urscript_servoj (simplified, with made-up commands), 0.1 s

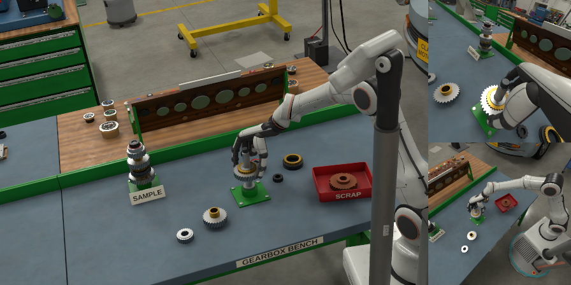R joints -27 25 98 40 37 -54, 585 415 119, -22 26 -94, 76 65 0, 61, tips 21 11 177, 22 121 178, 9 64 89, -15 61 79, -32 60 72. Torso joints 516. Base. Camera -1033 524 1249, 85 0 -53, -8 -99 -12
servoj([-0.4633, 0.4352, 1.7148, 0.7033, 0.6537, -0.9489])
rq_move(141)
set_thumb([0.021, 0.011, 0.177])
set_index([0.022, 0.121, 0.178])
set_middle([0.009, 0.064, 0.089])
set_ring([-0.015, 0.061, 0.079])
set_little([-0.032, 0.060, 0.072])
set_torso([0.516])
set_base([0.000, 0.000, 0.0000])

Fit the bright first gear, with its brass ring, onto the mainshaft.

servoj([-0.4616, 0.4728, 1.7394, 0.8027, 0.6064, -1.0360])
rq_move(169)
set_thumb([0.025, 0.055, 0.170])
set_index([0.025, 0.077, 0.171])
set_ring([-0.014, 0.061, 0.079])
set_little([-0.031, 0.060, 0.072])
set_base([0.000, 0.000, 0.0003])
